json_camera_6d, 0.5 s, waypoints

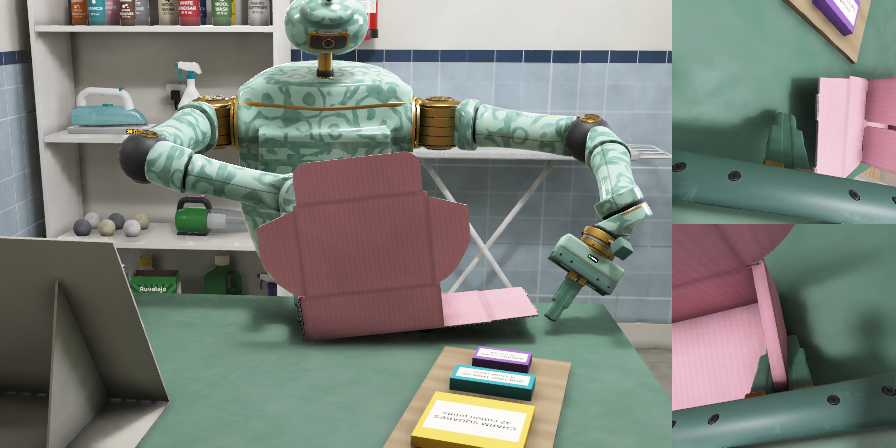R -48 151 1403, 9 95 -30, -99 11 6, 9. L 357 146 1380, -58 81 -9, -82 -57 11, 0. Base. Camera 500, 0 -97 -24
{"right": {"position": [-0.048, 0.151, 1.403], "rotation": [-0.089, -0.292, -0.952, -0.992, 0.112, 0.059], "gripper": 0.009}, "left": {"position": [0.357, 0.146, 1.380], "rotation": [-0.039, -0.137, -0.990, -0.815, -0.568, 0.111], "gripper": 0.000}, "base": [0.000, 0.000, 0.000]}

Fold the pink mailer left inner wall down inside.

{"right": {"position": [-0.048, 0.152, 1.403], "rotation": [-0.083, -0.301, -0.950, -0.993, 0.101, 0.055], "gripper": 0.000}, "left": {"position": [0.321, 0.132, 1.378], "rotation": [-0.040, -0.137, -0.990, -0.815, -0.569, 0.111], "gripper": 0.000}, "base": [0.000, 0.000, 0.000]}
